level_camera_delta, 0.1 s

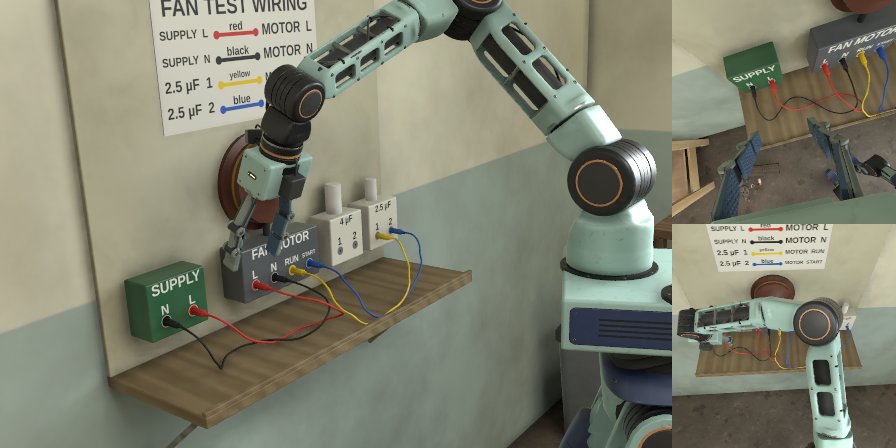R -153 365 1224, -31 91 27, 66 0 75, 81. Camera 588, -1 26 97, 100 5 0

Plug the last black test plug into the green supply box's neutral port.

done
